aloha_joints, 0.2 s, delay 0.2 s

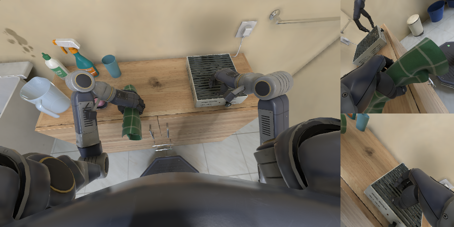R joints 85 31 -73 127 45 -83 -6, 420 -230 934, 16 6 -98, 92 35 17, 26, tips 15 26 124, 21 67 125, 4 67 125, -13 67 121, -28 70 110. L joints 35 21 -33 109 55 -115 -63, 366 134 874, 0 0 -100, -1 100 0, 40, tips 18 -14 124, 21 -71 125, 4 -69 126, -13 -68 122, -28 -68 109. Torso joints 556. Base. Head -5 64. Camera 94 -6 1396, 43 -4 -90, -9 -100 0
[0.606, 0.360, -0.568, 1.902, 0.964, -2.010, -1.104, 0.42, 0.018, -0.014, 0.124, 0.021, -0.071, 0.125, 0.004, -0.069, 0.126, -0.013, -0.068, 0.122, -0.028, -0.068, 0.109, 1.490, 0.536, -1.282, 2.222, 0.785, -1.445, -0.105, 0.27, 0.015, 0.026, 0.124, 0.021, 0.067, 0.125, 0.004, 0.067, 0.125, -0.013, 0.067, 0.121, -0.028, 0.070, 0.110, 0.556, 0.000, 0.000, 0.000, -0.089, 1.118]

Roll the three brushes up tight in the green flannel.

[0.610, 0.352, -0.568, 1.921, 0.963, -2.018, -1.101, 0.26, 0.016, -0.035, 0.121, 0.021, -0.060, 0.123, 0.004, -0.064, 0.124, -0.012, -0.065, 0.121, -0.028, -0.066, 0.109, 1.508, 0.528, -1.287, 2.238, 0.788, -1.452, -0.110, 0.27, 0.015, 0.026, 0.124, 0.021, 0.067, 0.124, 0.004, 0.068, 0.125, -0.013, 0.067, 0.121, -0.028, 0.070, 0.110, 0.556, -0.032, 0.000, 0.000, -0.089, 1.118]
